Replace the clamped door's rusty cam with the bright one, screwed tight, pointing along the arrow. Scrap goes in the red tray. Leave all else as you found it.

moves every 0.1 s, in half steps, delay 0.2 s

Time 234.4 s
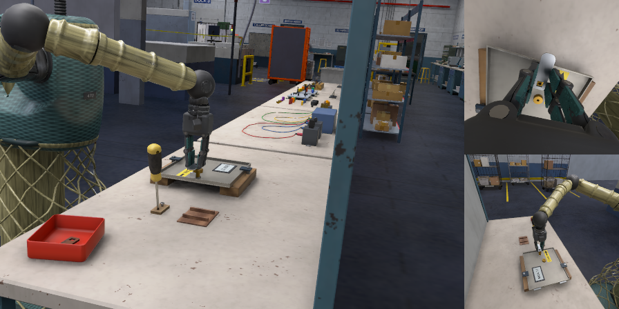C514 R480586594500600500404500527024e375497544

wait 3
R499500502
R500502504
R499504506
R501506507
R502506505
R500504504
R499504502
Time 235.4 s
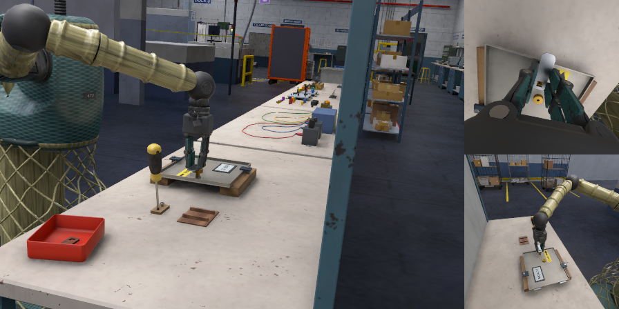C514 R480588595500600500404500527024e376498545

R499504502
R500506500
R500506500
R500506500
R499504502e501510498
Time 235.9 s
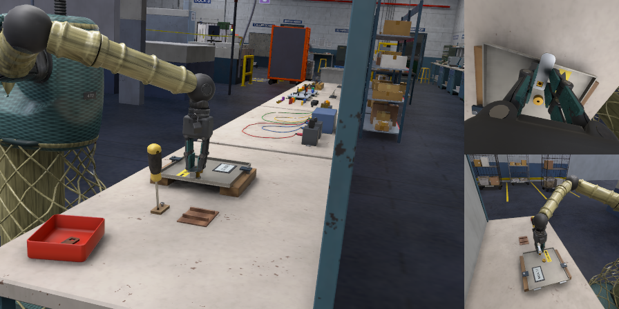C514 R480589596500600500404500527024e376498545

R499504502
R500506500
R500506500502500501500
R500500500500500500500
hold
